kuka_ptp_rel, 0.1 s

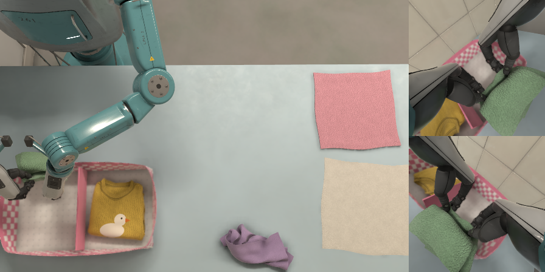R joints 78 25 -68 86 61 -72 47, 579 -60 869, -26 18 -95, 95 25 -21, 3, tips 17 37 125, 21 54 126, 5 55 124. L joints 75 18 -64 82 54 -76 48, 579 23 867, -25 -17 -95, -95 23 21, 0, tips 16 -36 125, 22 -50 126, 4 -51 124. Torso joints 243. Base. Camera 733 442 2042, -23 0 -97, 1 100 0

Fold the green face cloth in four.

R: PTP_REL {A1 0.17, A2 -0.37, A3 0.07, A4 -0.95, A5 0.18, A6 0.13, A7 -0.58}
R: GRIP(0.0)
L: PTP_REL {A1 0.21, A2 -0.33, A3 0.08, A4 -0.94, A5 0.15, A6 0.20, A7 -0.55}
L: GRIP(0.0)
